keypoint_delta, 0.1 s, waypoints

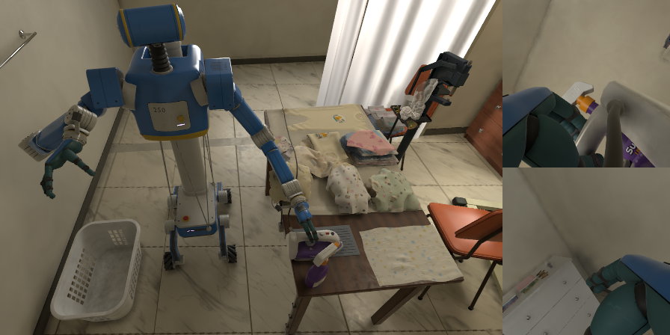R -516 623 525, 56 37 -74, -81 10 -57, 96, tips 15 -12 123, 21 106 124, 4 106 125. L 234 965 538, 39 59 -71, 0 77 64, 15, tips 15 -31 123, 21 -60 124, 5 -64 124. Base. Camera 1837, 0 73 69, 100 0 0

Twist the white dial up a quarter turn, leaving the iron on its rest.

R499500500500500500500500500 L498497499500505506500499499t500503500i500497500m500497500 B500500500
